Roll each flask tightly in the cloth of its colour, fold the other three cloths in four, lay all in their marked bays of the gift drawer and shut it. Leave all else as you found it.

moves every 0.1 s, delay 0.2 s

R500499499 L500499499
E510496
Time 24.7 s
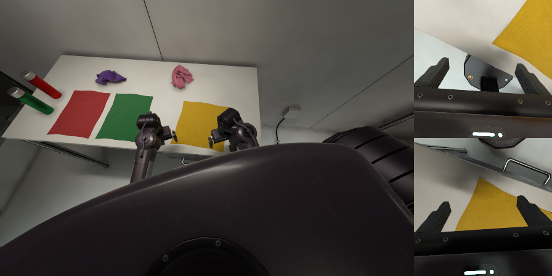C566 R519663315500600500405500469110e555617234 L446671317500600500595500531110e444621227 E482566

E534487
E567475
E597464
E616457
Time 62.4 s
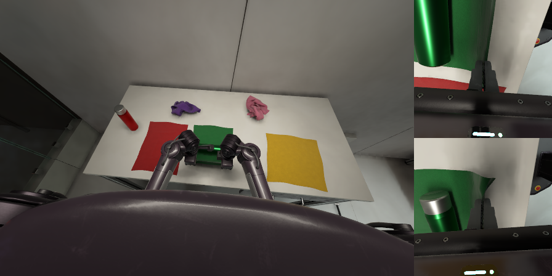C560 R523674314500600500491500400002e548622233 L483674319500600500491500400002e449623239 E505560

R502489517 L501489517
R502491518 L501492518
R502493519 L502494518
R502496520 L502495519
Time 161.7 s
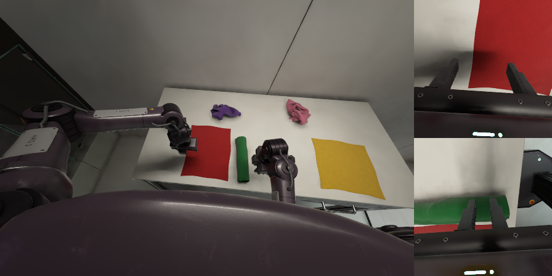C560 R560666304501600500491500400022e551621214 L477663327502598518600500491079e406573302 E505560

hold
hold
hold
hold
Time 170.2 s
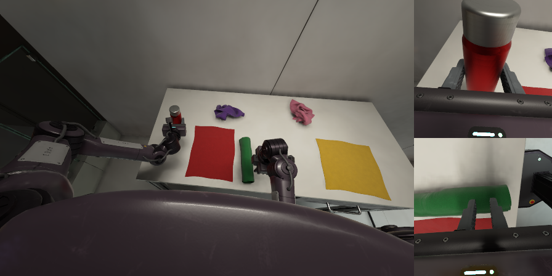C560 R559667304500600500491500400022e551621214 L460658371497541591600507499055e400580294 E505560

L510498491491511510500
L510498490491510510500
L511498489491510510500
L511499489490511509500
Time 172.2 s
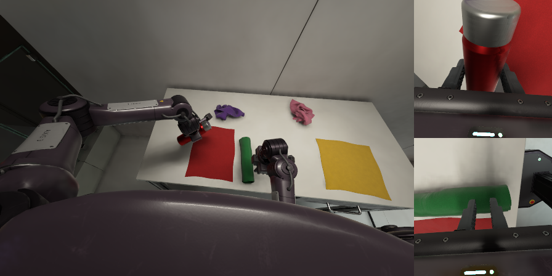C560 R559666304500600500491500400022e551621214 L486660348499593536540533415055e419573309 E505560

L522507483491510509500e545489514
L521508485491510509500e546488511
L520509486490511510500e547492506
L518510487491511510500e548495502
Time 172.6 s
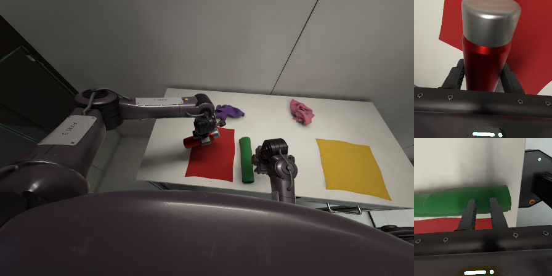C560 R559666304500600500491500400022e550621214 L496663341489597523522525406055e438569314 E505560

L516511488491510510500
L512512490491510509500
L509513491491510509500
L504516493492509509500
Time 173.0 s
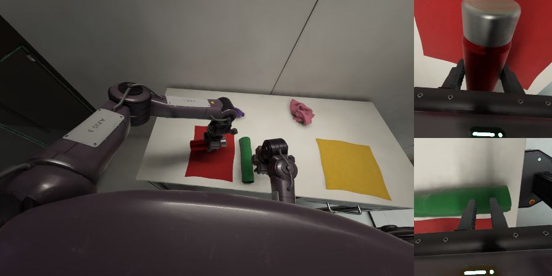C560 R559666304500600500491500400022e550620214 L503668336477597511503512401055e457570313 E505560

L502518495493508507500
L500521497
L499522499500501501500
L498517499
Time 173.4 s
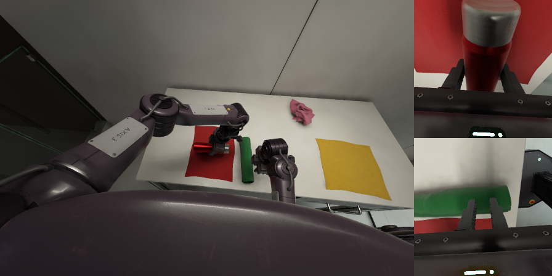C560 R559666304500600500491500400022e550621214 L506676333466594503489499401055e471575307 E505560

L498509499
L499503499
L499500499
hold
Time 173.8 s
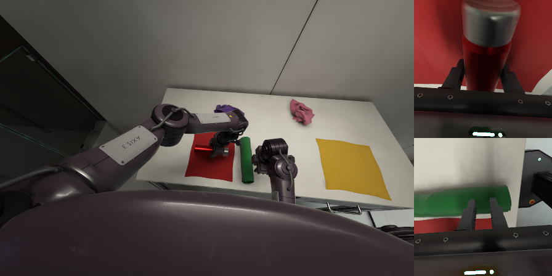C560 R559666304500600500491500400022e550621214 L505683333466594504489500401055e474578304 E505560

hold
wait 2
L497498499
hold
L497499499
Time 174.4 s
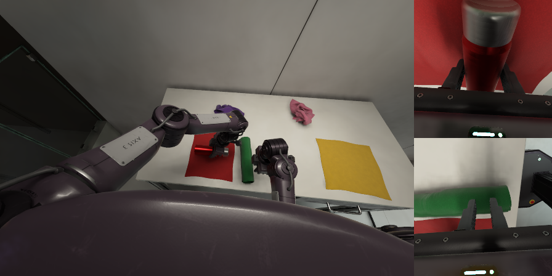C560 R559666304500600500491500400022e550621214 L506683333466594504489500401055e474578304 E505560

L498499499
hold
hold
hold
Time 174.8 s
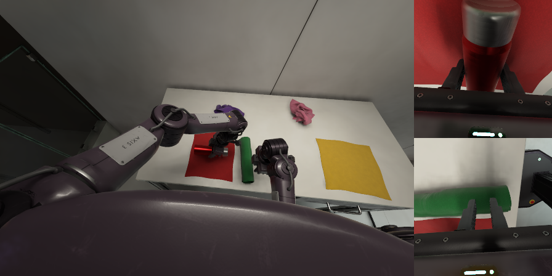C560 R559666304500600500491500400022e550621214 L505683334466594504489500401055e473578304 E505560

L499500499
L499501499
L499501498
L499501498
L499501499500501500500
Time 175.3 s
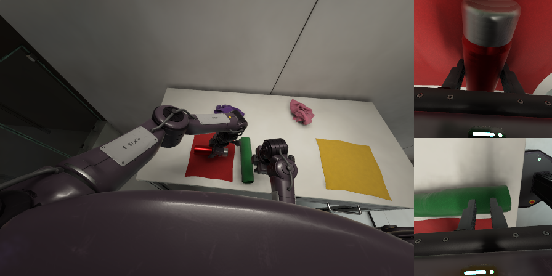C560 R559666304500600500491500400022e550621214 L505684333466594504489500401055e474579304 E505560

L499501499
hold
L499501498
L499499499
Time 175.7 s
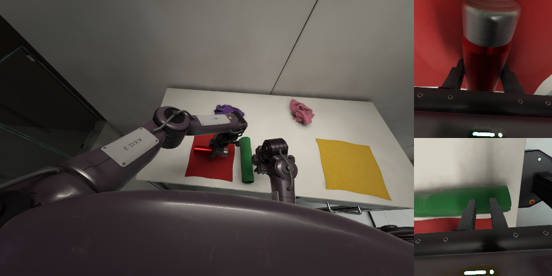C560 R559666304500600500491500400022e550621214 L505685334466594504488500401055e474579304 E505560

hold
hold
hold
hold
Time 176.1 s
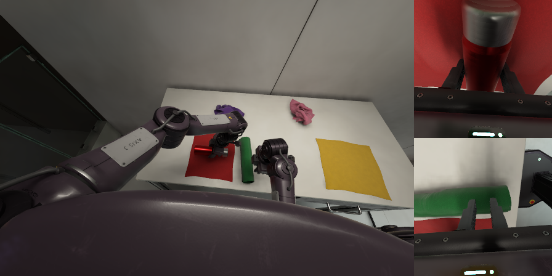C560 R559666304500600500491500400022e550621214 L505685334466594504488500401055e474579303 E505560

hold
L498499498500500499517
hold
hold
hold
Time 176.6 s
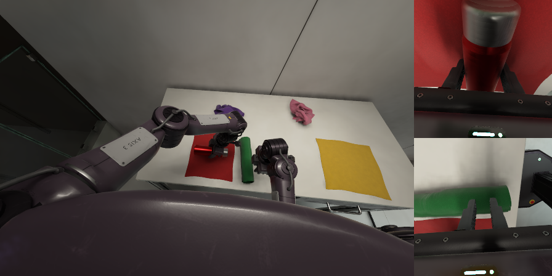C560 R559666304500600500491500400022e550621214 L505685333466594504488500401062e473579304 E505560

L499499499
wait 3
L499496499
L499491499
L498484499
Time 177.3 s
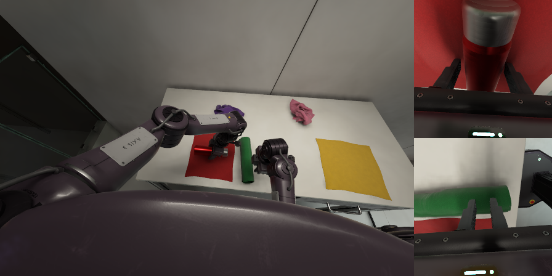C560 R559666304500600500491500400022e550621214 L505684333467594504488500401072e473579304 E505560

L498479499500500501500
L499477499
L499478499e497486507
L499483499e499485506
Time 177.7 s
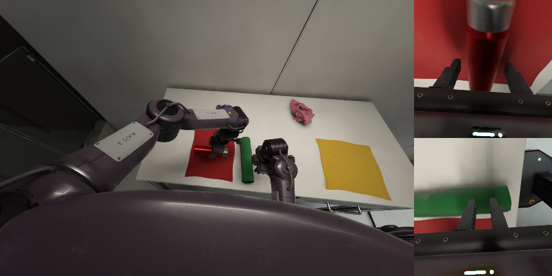C560 R559666304500600500491500400022e550621214 L505676334466594504488500401072e470574308 E505560

L499489499
hold
hold
hold
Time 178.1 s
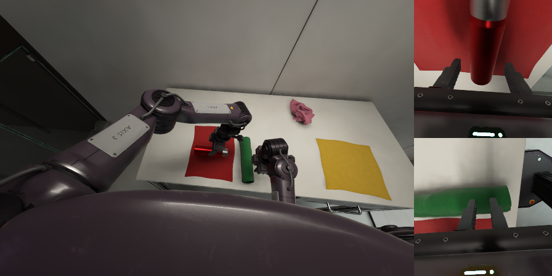C560 R559666304500600500491500400022e550621214 L505671334466594504488500401072e469570310 E505560

hold
R496499499500500500510 L497499497500500499460
R491499498 L495499494e492495503
R485500497 L491500491500500497500e485493507
R478500497 L487500486500500495500e473496509
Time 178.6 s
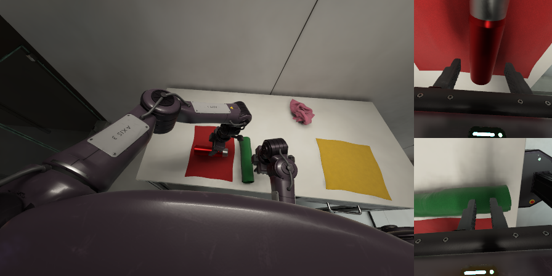C560 R558666304500600500491500400022e550620214 L505671333466594504488500401072e468569310 E505560

R471500496 L483500482499499493500
R465502496 L481501478499499491500
R463504496 L479501475499499490500
R463505496 L479501474499499489500
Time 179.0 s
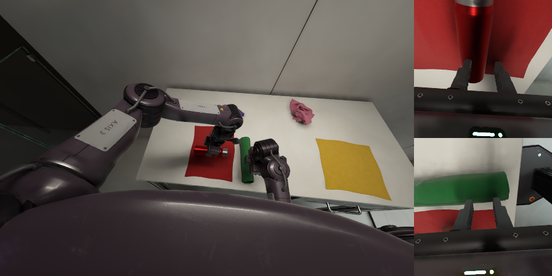C560 R547667303500600500491500400032e554620213 L499672327474597503489500401032e452568314 E505560

R464508496 L479503473499499489500
R467512496 L479506472499500490500
R473519497 L481514475499500492500
R480525497 L484521479499499494500
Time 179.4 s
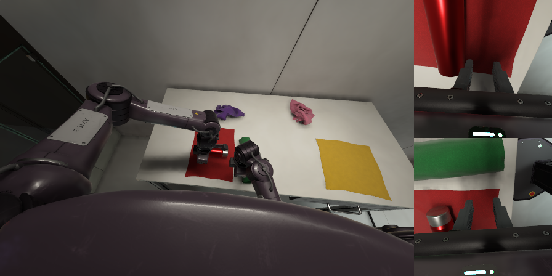C560 R531670302501600500491500400032e560621216 L490673315490600502490501400032e430569313 E505560

R487525498 L489521485499500496500
R492521499 L493518489
R495514499 L496512493500500499500e496503498
R498509498 L497507495
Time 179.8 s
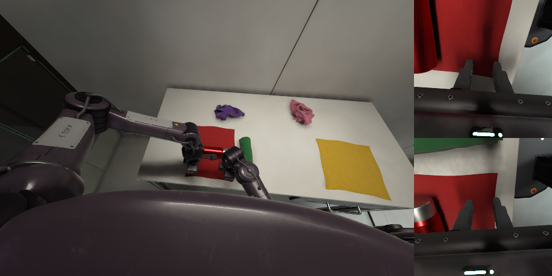C560 R524681301501600500491500400032e563622220 L484681308499600500490500400032e422574309 E505560

L499502498500500499500
R500500499
L500500499
hold
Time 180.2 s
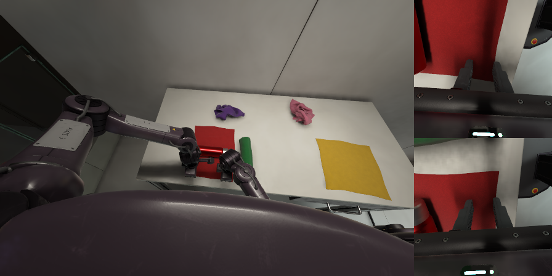C560 R522684301500600500491500400032e563622220 L483684306500600500490500400032e420574309 E505560

hold
L500499499
R500499499 L501499499
R500498499 L502499499
hold
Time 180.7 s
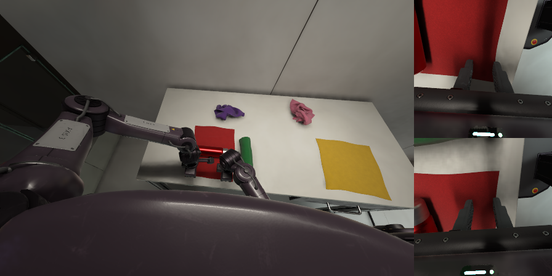C560 R522684301500600500491500400032e563622220 L483684306500600500490500400032e421574309 E505560

hold
hold
R500502499 L500501499
R500504499499501500500 L500503500
R501506499 L500505500
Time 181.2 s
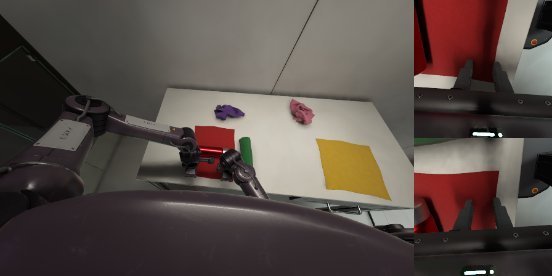C560 R522684301500600500491500400032e563622220 L483684306500600500490500400032e421574309 E505560

R501507499 L500507500
R501506499 L500506499
R500504500 L500503499
L500501499
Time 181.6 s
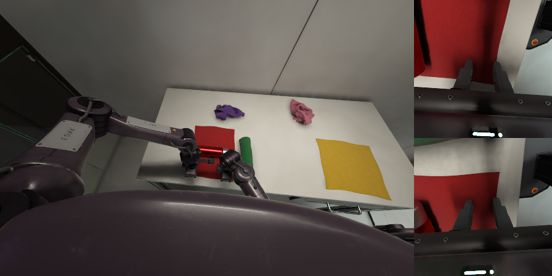C560 R523687301500600499490499401032e562622221 L483687306500600500490500400032e422575309 E505560

R500500499
hold
hold
R501500499 L500500499
R501502499
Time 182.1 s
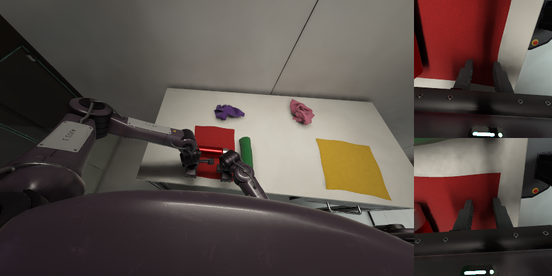C560 R523688301500600499490499401032e563622221 L483688306500600500490500400032e422576309 E505560

R500503499 L500501499
R500502499
R500503499
L501501500
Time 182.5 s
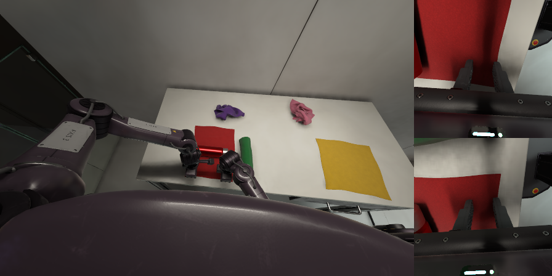C560 R523689301500600500490500401032e563622221 L483688306500600500490500400032e422576309 E505560

hold
hold
hold
L500500499
hold
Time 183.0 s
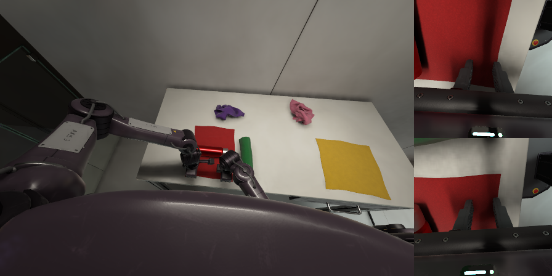C560 R523689302500600499490500401032e562622222 L483689307500600500490500400032e422576309 E505560

hold
R500502499500500500496 L500500500500500500496
R500502501 L500501502
R500502502 L500501503
R501502502 L500501503
R501502502500500500496 L500501503500500500496
R501503502 L500501503
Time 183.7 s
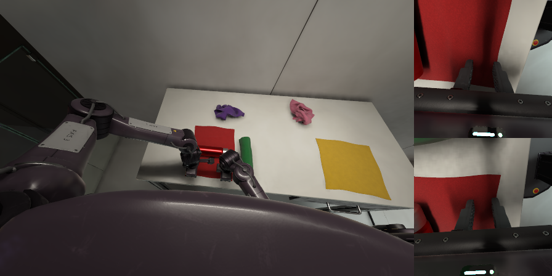C560 R523689303500600499490499401028e562622222 L483689308500600500490500400028e422576309 E505560

R501503502500500500496 L500501503501500500496
R501502502 L500502503
R501502502500500500496 L500502503500500500496
R501503503 L500502503
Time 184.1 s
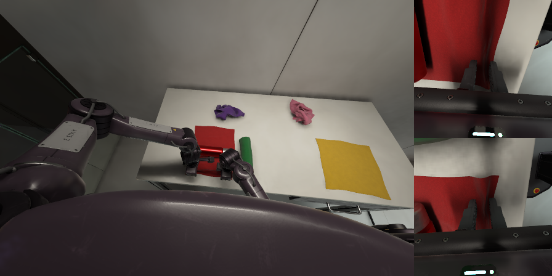C560 R523689304500600499490499401020e561622223 L483689309500600500490500400020e422576309 E505560

R501503502500500500496 L500502503501500500496
hold
R501503499500501500497 L500501500500500500497
hold
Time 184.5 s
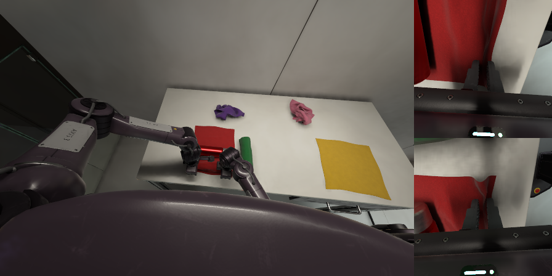C560 R523689305500600499490499400012e561622224 L484689310500600500490500400012e423576309 E505560

R501503499500500500497 L500502500500500501497
hold
R501503499500500500497 L499502499501500500497
hold
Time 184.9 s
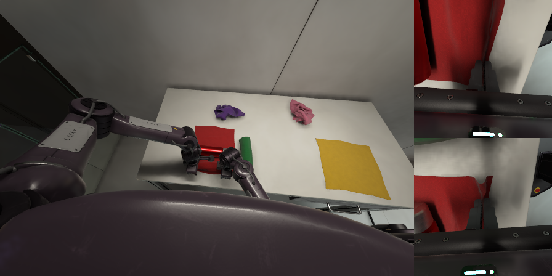C560 R523689305500600499490499401002e561622224 L484689310500600500490500400002e423576309 E505560

L499502499500500500500
R501503499500500500505 L499502499500500500505
R501502499 L500501499
R501500499 L500499499
R502496499 L500495500
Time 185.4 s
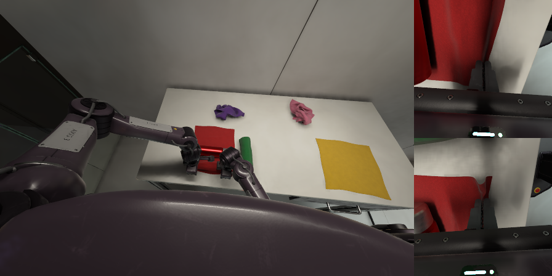C560 R523689305500600500490499401002e561622224 L484689310500600500490500400002e423576309 E505560

R502491500 L501490501
R502485501501500500500 L501485501
R502481502 L501482502
R502480505 L501481505
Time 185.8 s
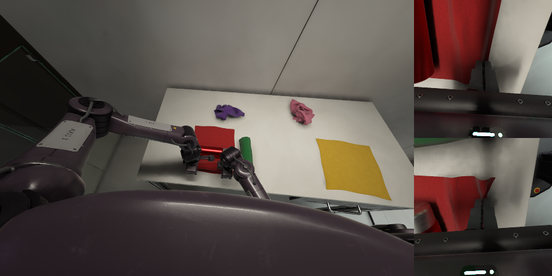C560 R523686305500600500490500401002e560622223 L484686310500600500490500400002e421574309 E505560

R501481508 L501481508499500501500
R501482511 L501482510
R502482513 L501483512500500500500
R502483513 L501484513
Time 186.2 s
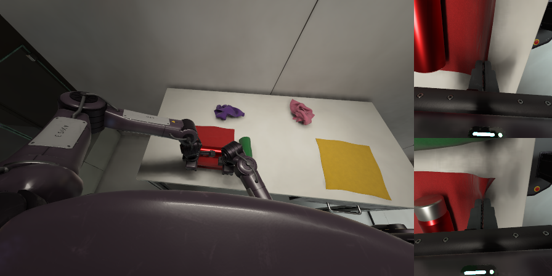C560 R524677308500600500490500400002e557623225 L484677314500600500490500400002e421570311 E505560

R501485514500500499500 L502485515
R502487517 L502487515e506489505
R503490518 L502490517e507490505
R502492519 L502493519e506495503
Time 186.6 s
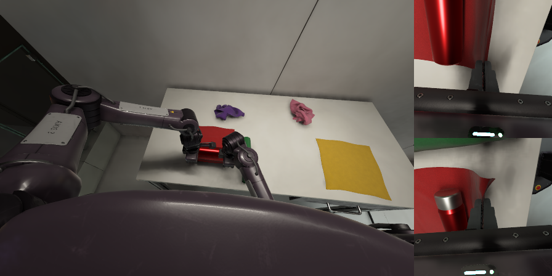C560 R525670315500600500490500400002e554623231 L485671320500600500490500400002e421565312 E505560

R502495520 L502495519
R502498521 L502498519
R502502520 L502501519
R503505519 L503505518
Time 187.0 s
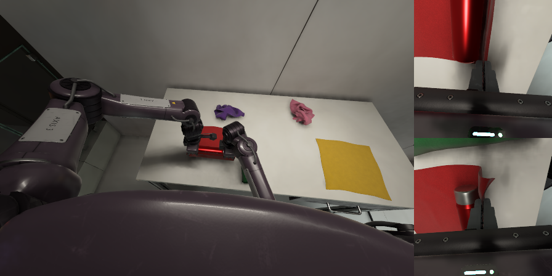C560 R525668324500600500490500401002e551622239 L486668329500600500490500400002e423564313 E505560

R503508518 L502508517
R502510514 L502509513
R502510510 L501509509
R502507506 L501507505
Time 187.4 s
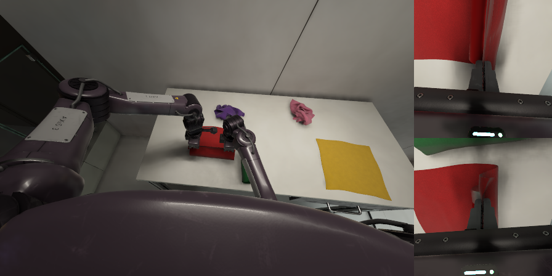C560 R526671333500600500490500400002e551621246 L487671337500600500490500400002e427565313 E505560

R501505502 L501504503
R501502500
hold
hold
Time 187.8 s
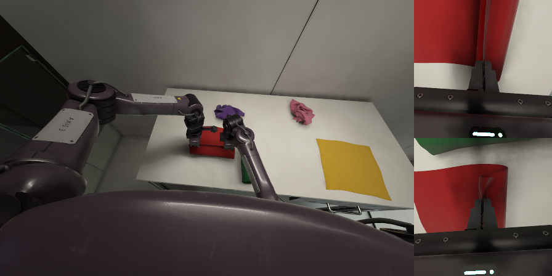C560 R527674335500600500490500400002e551621248 L487674340500600500490500400002e429566313 E505560

R500500499 L500500499
hold
R500499500500500500530 L500500499500500500530
R501498501 L500499500
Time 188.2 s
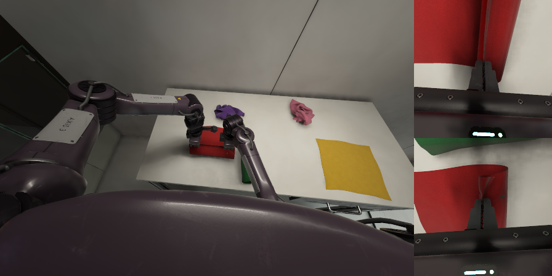C560 R527674336500600500490500400002e551621248 L487674340500600500490500400002e429566313 E505560

R501498502 L500498502
R500498504 L501498504
R500499505 L501498506
R501499507 L501498507
